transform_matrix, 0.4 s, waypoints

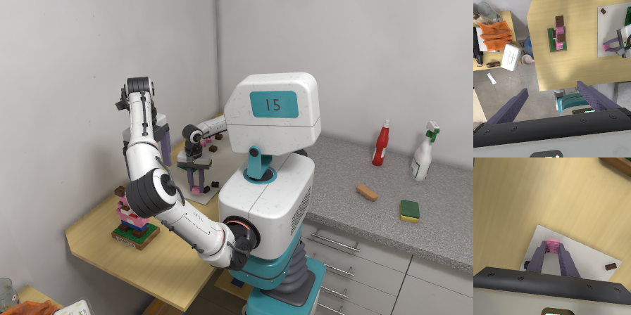R 428 -179 49, 0 0 -100, 97 26 0, 31. L 331 173 379, 0 0 -100, 0 -100 0, 128. Base. Camera -286 838 1004, 39 -74 -55, -89 -46 0
right matrix: -0.261 0.965 -0.003 0.428 0.965 0.261 -0.002 -0.179 -0.001 -0.004 -1.000 0.049; gripper: 0.031
left matrix: 1.000 0.002 0.000 0.331 0.002 -1.000 -0.002 0.173 0.000 0.002 -1.000 0.379; gripper: 0.128
base: 0.000 0.000 0.000

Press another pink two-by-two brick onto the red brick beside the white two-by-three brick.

right matrix: -0.004 1.000 -0.004 0.513 1.000 0.004 -0.002 -0.273 -0.002 -0.004 -1.000 0.124; gripper: 0.021
